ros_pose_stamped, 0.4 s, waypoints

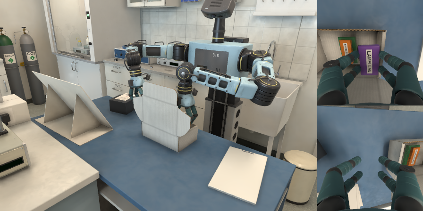R 449 -197 998, 0 21 -98, 0 98 21, 34, tips 19 -26 131, 19 25 131, -19 25 131, -19 -25 131. L 468 91 986, -1 1 -100, -1 100 1, 37, tips 19 24 131, 19 -29 132, -19 -27 131, -19 25 131. Base. Camera 1176 582 1407, -69 -62 -38, -67 74 1
right_pose: {position: {x: 0.4487, y: -0.1968, z: 0.9984}, orientation: {x: -0.001, y: -0.995, z: -0.103, w: 0.002}}
right_gripper: {position: 0.0344}
right_thumb: {thumb_x: 0.0185, thumb_y: -0.0256, thumb_z: 0.1314}
right_index: {index_x: 0.0186, index_y: 0.0250, index_z: 0.1313}
right_middle: {middle_x: -0.0186, middle_y: 0.0252, middle_z: 0.1310}
right_ring: {ring_x: -0.0186, ring_y: -0.0252, ring_z: 0.1313}
left_pose: {position: {x: 0.4681, y: 0.0912, z: 0.9864}, orientation: {x: 0.003, y: -1.000, z: -0.005, w: 0.004}}
left_gripper: {position: 0.0366}
left_thumb: {thumb_x: 0.0188, thumb_y: 0.0241, thumb_z: 0.1309}
left_index: {index_x: 0.0186, index_y: -0.0287, index_z: 0.1315}
left_middle: {middle_x: -0.0186, middle_y: -0.0275, middle_z: 0.1311}
left_ring: {ring_x: -0.0186, ring_y: 0.0254, ring_z: 0.1310}
base: {forward: 0.0000, left: 0.0000, turn_left: 0.000}

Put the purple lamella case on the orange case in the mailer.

right_pose: {position: {x: 0.4485, y: -0.1977, z: 0.9983}, orientation: {x: -0.001, y: -0.995, z: -0.104, w: 0.001}}
right_gripper: {position: 0.0345}
right_thumb: {thumb_x: 0.0185, thumb_y: -0.0252, thumb_z: 0.1317}
right_index: {index_x: 0.0186, index_y: 0.0254, index_z: 0.1314}
right_middle: {middle_x: -0.0186, middle_y: 0.0259, middle_z: 0.1313}
right_ring: {ring_x: -0.0186, ring_y: -0.0255, ring_z: 0.1314}
left_pose: {position: {x: 0.4767, y: 0.0164, z: 0.9322}, orientation: {x: 0.004, y: -1.000, z: -0.001, w: -0.001}}
left_gripper: {position: 0.0217}
left_thumb: {thumb_x: 0.0188, thumb_y: 0.0130, thumb_z: 0.1280}
left_index: {index_x: 0.0186, index_y: -0.0101, index_z: 0.1266}
left_middle: {middle_x: -0.0186, middle_y: -0.0088, middle_z: 0.1260}
left_ring: {ring_x: -0.0186, ring_y: 0.0082, ring_z: 0.1260}
base: {forward: 0.0000, left: 0.0001, turn_left: 0.000}
